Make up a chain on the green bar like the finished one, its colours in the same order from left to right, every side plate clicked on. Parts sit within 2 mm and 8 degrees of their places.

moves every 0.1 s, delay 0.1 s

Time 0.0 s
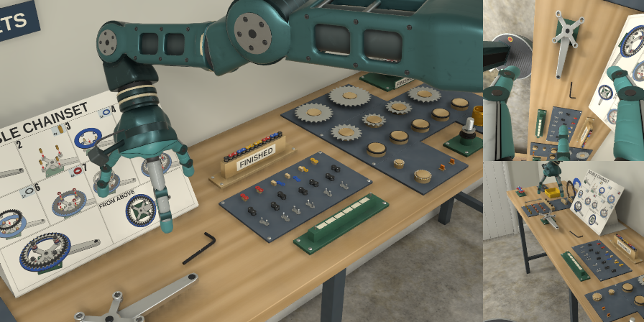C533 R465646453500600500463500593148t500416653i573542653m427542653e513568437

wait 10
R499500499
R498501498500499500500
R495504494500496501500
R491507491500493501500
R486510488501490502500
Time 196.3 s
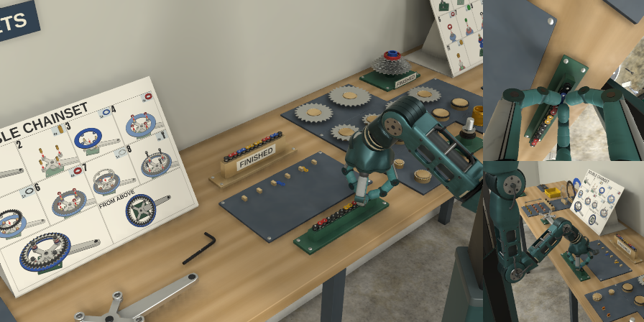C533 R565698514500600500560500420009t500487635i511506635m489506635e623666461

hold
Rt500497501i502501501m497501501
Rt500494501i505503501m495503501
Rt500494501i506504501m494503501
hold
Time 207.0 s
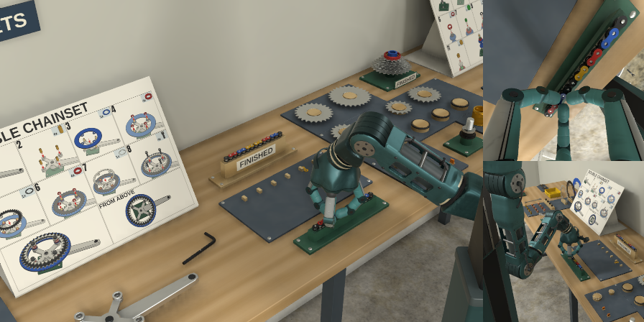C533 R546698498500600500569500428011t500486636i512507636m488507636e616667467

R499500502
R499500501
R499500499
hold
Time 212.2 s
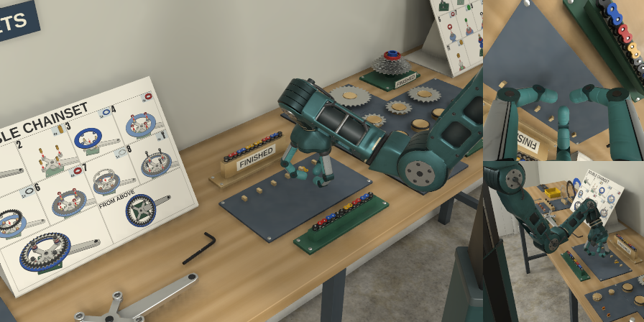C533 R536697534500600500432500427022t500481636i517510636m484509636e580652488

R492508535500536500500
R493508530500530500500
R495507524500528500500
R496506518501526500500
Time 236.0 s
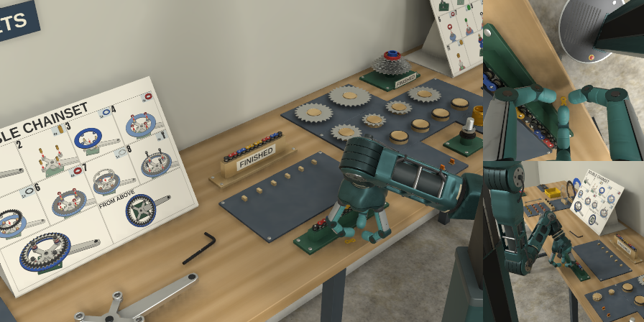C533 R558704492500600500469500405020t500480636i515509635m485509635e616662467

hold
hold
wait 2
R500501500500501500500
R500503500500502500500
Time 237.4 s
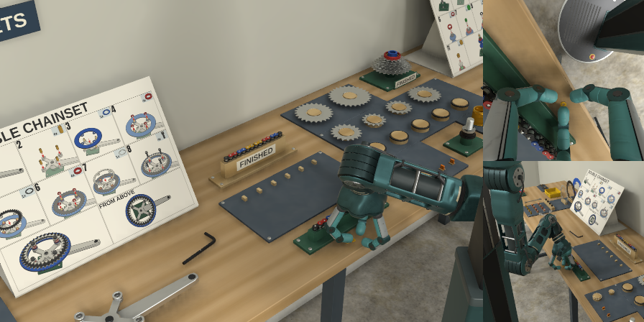C533 R558708492500600500466500406022t500481637i517510636m483510636e617662467

R506500503
R509500504m499501502
R511501507
R513501509
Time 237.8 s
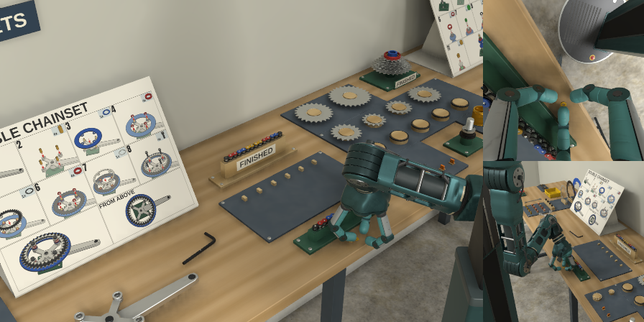C533 R561708493500600500466500406023t500481637i517510636m483510636e620662466

R515501511
R517501513
R518501515
R520501516
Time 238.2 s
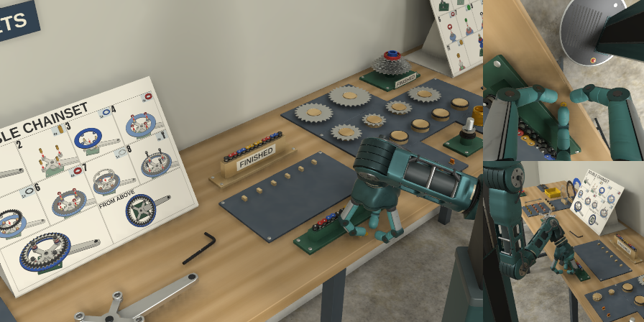C533 R566708497499600500466500406023t500481637i517510636m483510636e624662465

R521501516
R521501516
R520501516
R520501516
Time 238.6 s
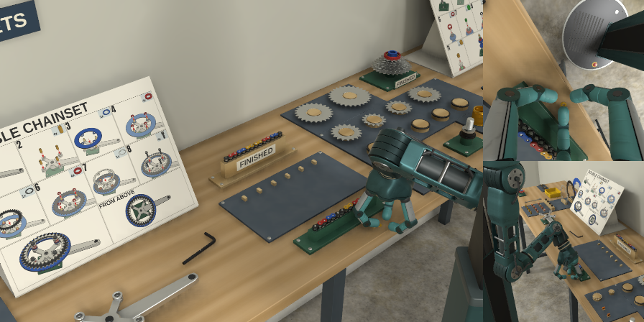C533 R575708504499600500466500406023t500481637i517510636m483510636e628661461

R519501515
R517501514m500500501
R515501513
R514501511
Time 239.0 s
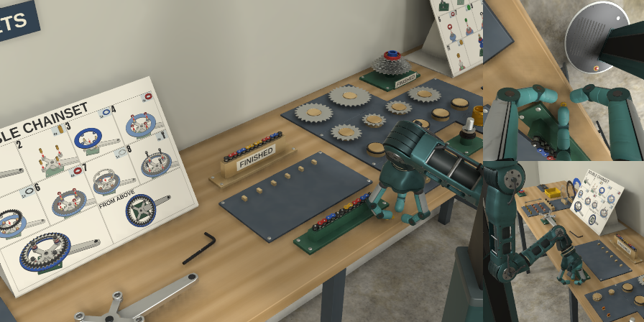C533 R582708511499600500466500406023t500481637i517510636m483510637e630661457

R512502509
R509502507
R506501505m500500501
R505501504
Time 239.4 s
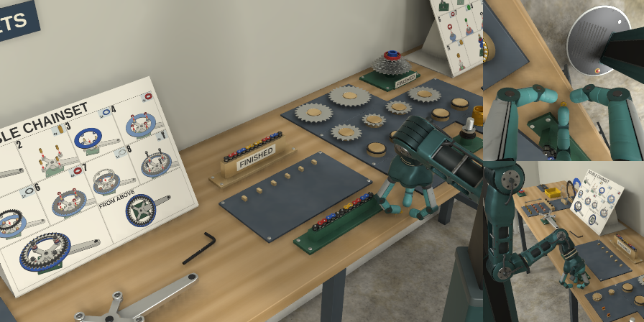C533 R587708515499600500466500406023t500480637i517510636m483510636e630660454

hold
R501501501
R500499500
R500496500500499500500
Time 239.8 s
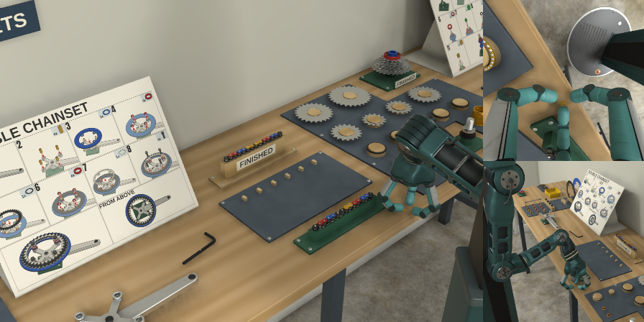C533 R588708516500600500466500406023t500480637i517510636m483510636e630660454

R498492500500492500500
R496490500500483500500
R493493499500469500500m500500499
R491496498500459500500
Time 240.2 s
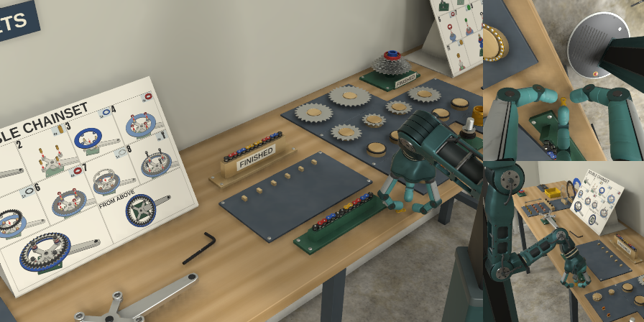C533 R588705515500600500478500402023t500480637i517510636m483510637e630660453

R492498498500465500500
R495499499501478500500
R498500500500490500500
hold
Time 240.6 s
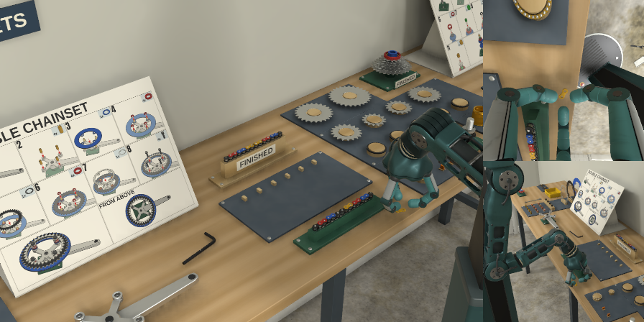C533 R584704515500600500527500404023t500480637i517510636m483510636e631659449

hold
hold
hold
R500504499
R500508499
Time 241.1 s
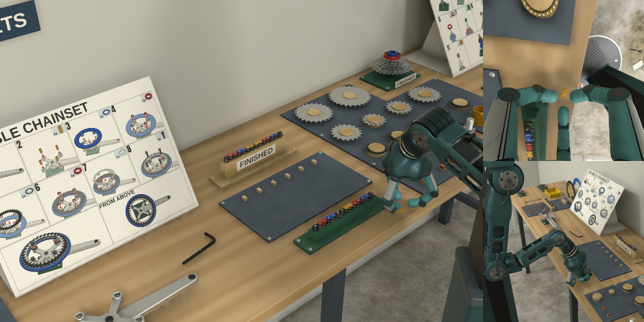C533 R584704515500600500528500404023t500480637i517510636m483510636e631659449

R500510499
R500509500
R500506500
R500503500
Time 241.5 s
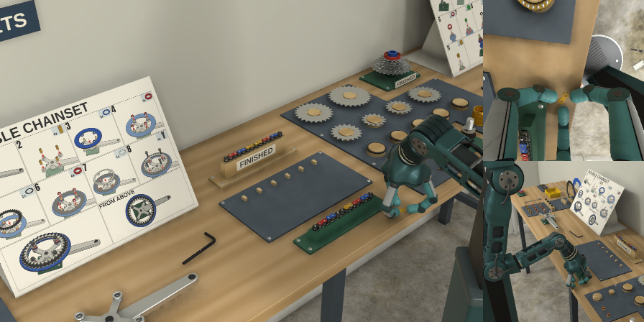C533 R584708514500600500528500404023t500481637i517510636m483510636e632659448

R500502500
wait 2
Rt500504500i496498500m504498500
hold
Rt500504500
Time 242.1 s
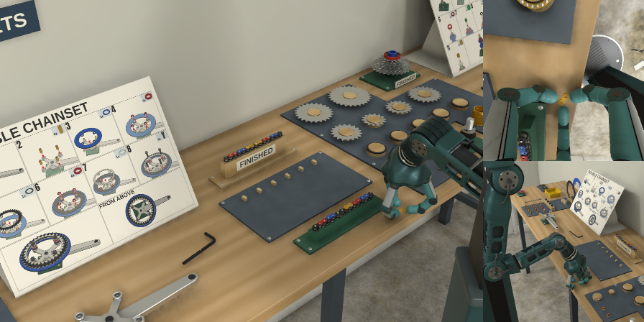C533 R584708515500600500528500404022t500481636i517510636m483510636e632659448

Rt500504501i496498501m504498501
Ri496498501m504498501
Rt500503501
Rt500500499i499499499m501500499
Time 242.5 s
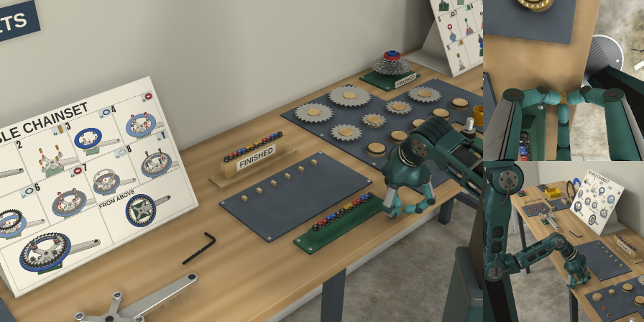C533 R584708515500600500528500404012t500486637i512507637m488507637e632659448

Rt500501499i498499499m502499499
Rt500501499
hold
hold
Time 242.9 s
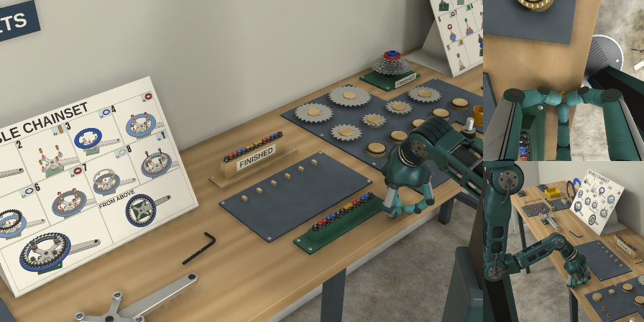C533 R584708514500600500528500404008t500487636i510506636m490506636e632659448

R500500500500504500500
R500500501500509500500
R500500501500517500500
R500499500500522500500
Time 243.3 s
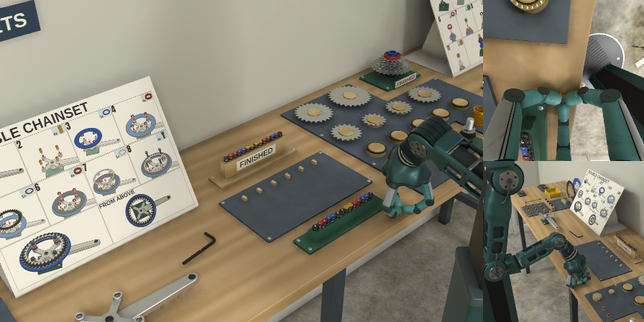C533 R584708515500600500519500402007t500487636i510506636m490506636e632659450

R500500500500519500500
R500501500500513500500m502499499
hold
R500501500500502499500
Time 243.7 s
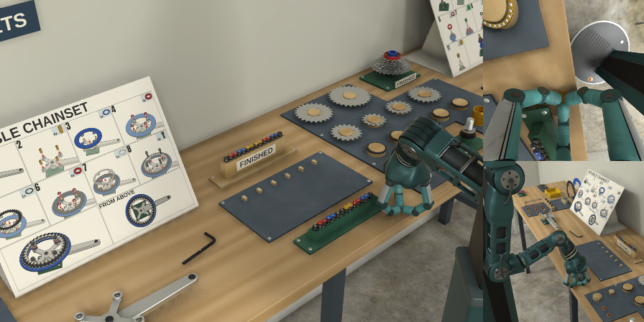C533 R584708515499600500494500400007t500487636i510506636m490506636e631660452

hold
hold
Rm501499499
Rm501500500
Rt500499500i501500500m499500500
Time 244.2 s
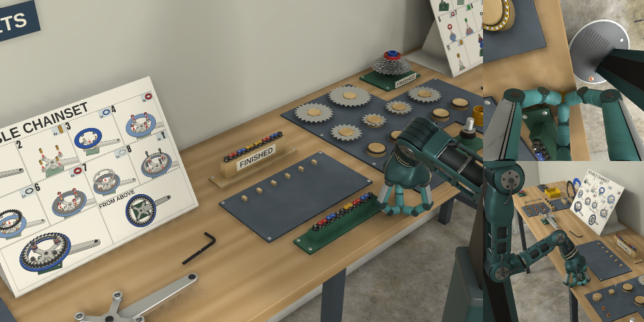C533 R584708515500600500493500400007t500487636i510506636m490506636e631660453

Rt500498500i501501500m499501500
Rt500497500i502501500m498501500
Rt500497500i503502500m497502500
Rt500493501i506504501m493504501
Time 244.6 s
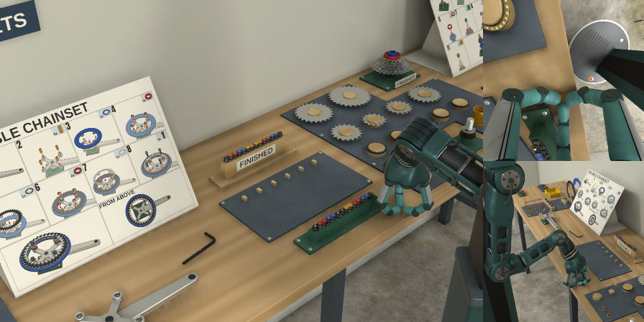C533 R584708515500600500493500400010t500486636i511506636m489506636e631660453

Rt500493501m492504501
Rt500493501i505503501m493504501
Ri504502501m495503501
Rt500497501i503502501m496502501
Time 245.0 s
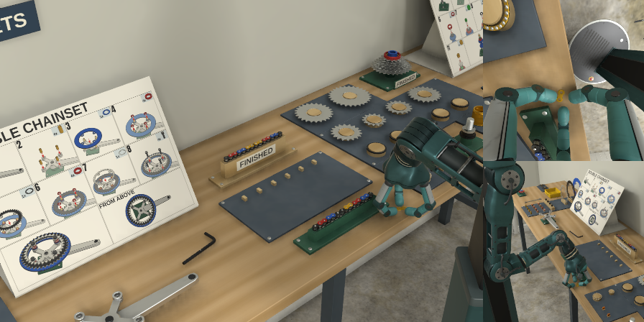C533 R584708515500600500494500400024t500478636i516509636m482510636e631660453

R500499500
R500498500t500501501m500500501
R500495500500497500500t500503499i498499499m502499499
R500492501500493500500
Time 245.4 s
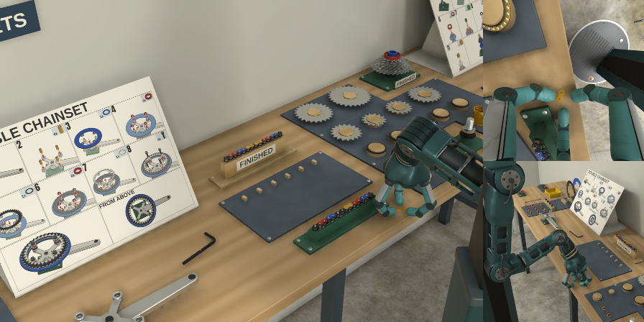C533 R584707515500600500495500400027t500478637i518510637m481511637e631660453

R501493501500487500500t500502500i499500500m502499500
R502495502500484500500t500501499i499499499m502499499
R501498502500486501500t500501500
R500499501500490501500i501500500m501500500
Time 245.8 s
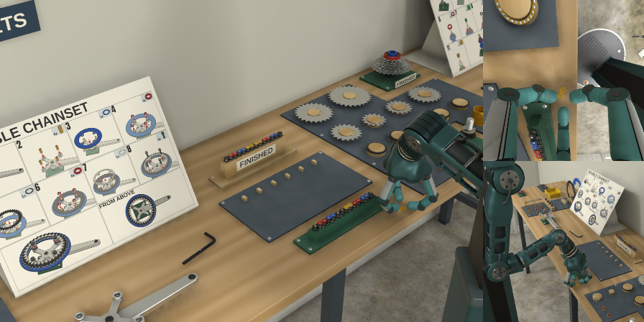C533 R585705515500600500513500401023t500480636i516509636m483510636e631659451

Rt500500501m500500501
hold
hold
Ri500500501
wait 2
R501503501500498500500
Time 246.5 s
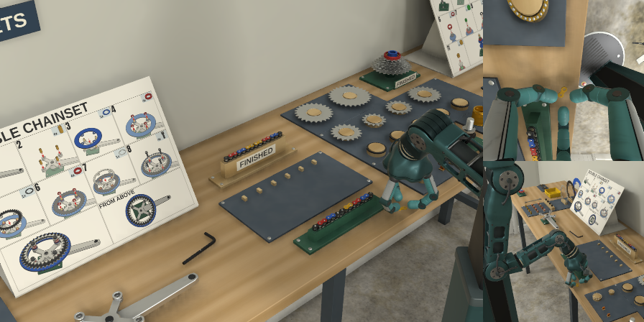C533 R585705515500600500519500402023t500480637i517510637m483510636e631659449

R502506503500496500500
R502508503500496500500
R501507501
R501505501
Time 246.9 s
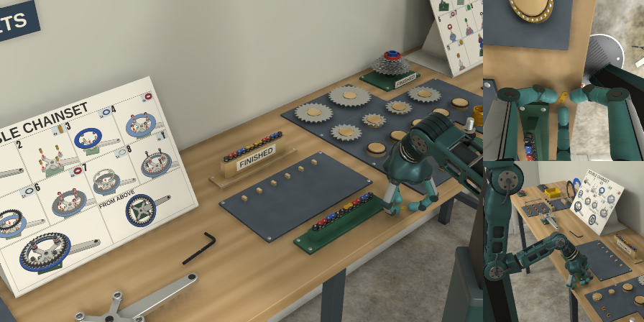C533 R585708516500600500524500403023t500480637i517510637m483510636e631659448

R500503500
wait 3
R500501500
R500500500t500499500i501500500
R499501500
hold
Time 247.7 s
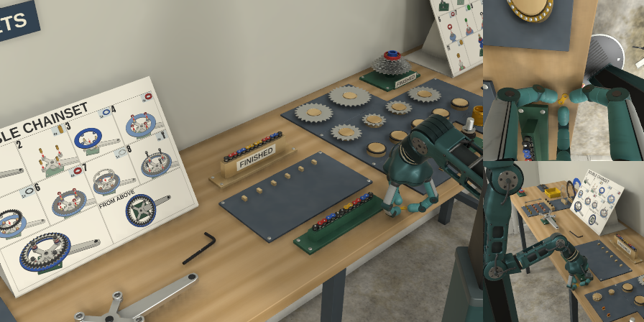C533 R585708516500600500524500403023t500480636i517510636m483510636e631659448

R500501500
hold
Rt500500501i501500501
hold
Rt500502501i499499501m502499501
Rt500505500i496498500m504498500
hold
Rt500504500i496498500m504497500
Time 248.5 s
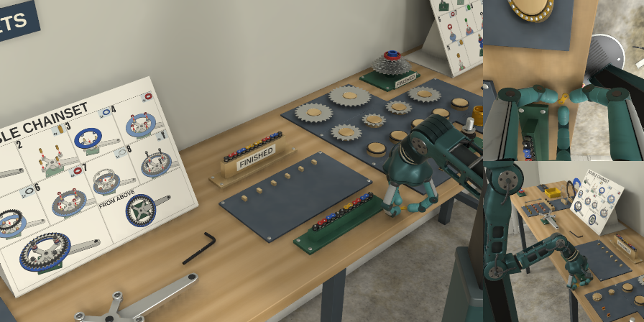C533 R585708516500600500524500403020t500482637i516509636m484509637e631659448

Rt500504500i496498500m504498500
Ri496498500m504498500
Rt500501500i499499500m502499500
R500502500t500500499i498499499m502499499
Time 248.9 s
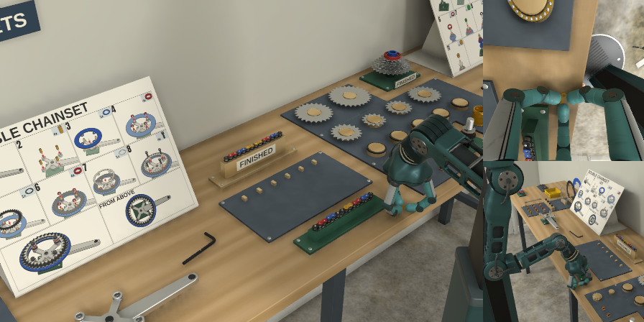C533 R585708516499600500524500403011t500486637i512507637m488507637e631659448

Rm502499498
hold
hold
R500496500
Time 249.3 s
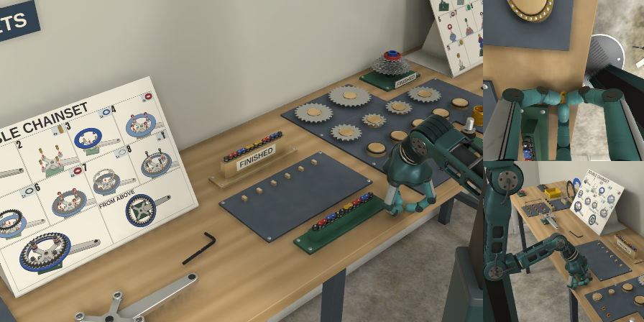C533 R585708516500600500524500403009t500486636i511506635m490506635e631659448

R500489500
R500478500t500501500
R500471500
R500475500t500504501i497498501m503498501
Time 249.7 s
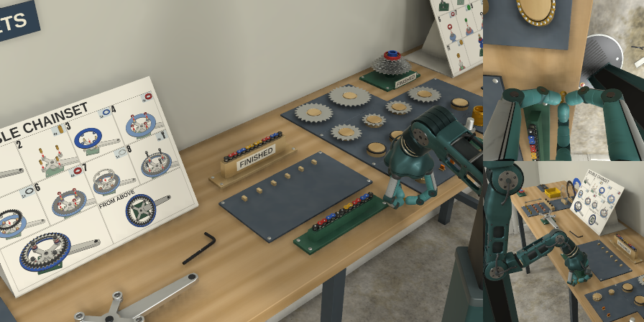C533 R585700516500600500524500403008t500487636i511506636m490506635e630659449

R499484500500499499500t500504501
R496492499500498499500t500499501i496498501m499501501
R492497497500497500500t500502499i499499499m501499499
R481500492499494500500t500502497i498499497m502499497
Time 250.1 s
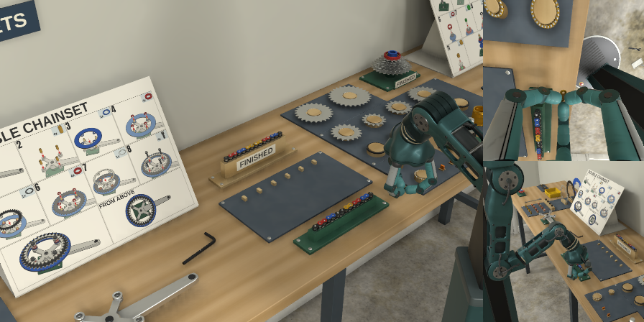C533 R584695516500600500526500404006t500487637i509505637m490506637e629660452

R468500487499490500500t500504498m503498499
R456500483500486500500t500503498m502499499
R449501480500483500500t500502499
R448501479500483501500
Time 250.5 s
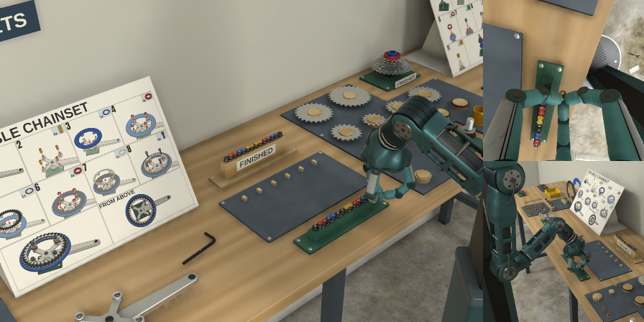C533 R569696510501600500541500409004t500489637i510506636m492504635e628661458

R453501481500484501500
R465502486499488501500
R477503491499493501500
R489502496499497500500
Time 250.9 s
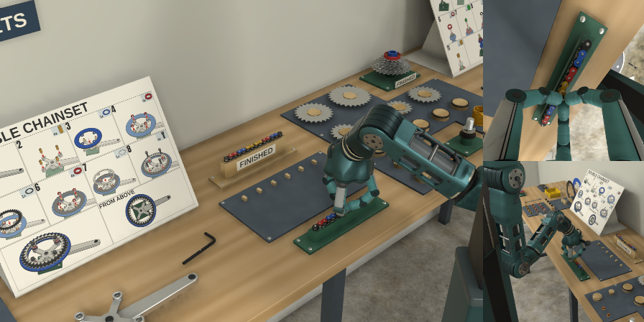C533 R552696502500600500559500419004t500489637i510506636m493504635e620662465

R497501499500499500500
R500500500
hold
hold
